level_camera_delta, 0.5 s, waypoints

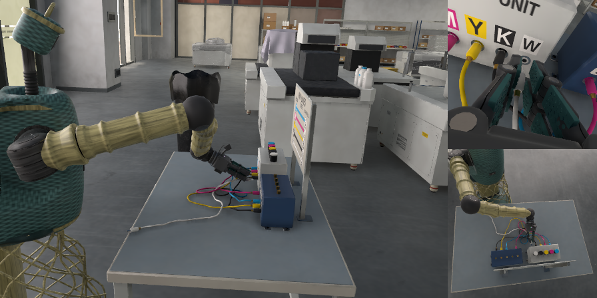R 115 645 1670, 89 46 -3, -3 -1 -100, 14. Base. Camera 726, 1 30 95, 100 -3 0

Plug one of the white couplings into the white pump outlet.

R510510501500502499486 B500500500
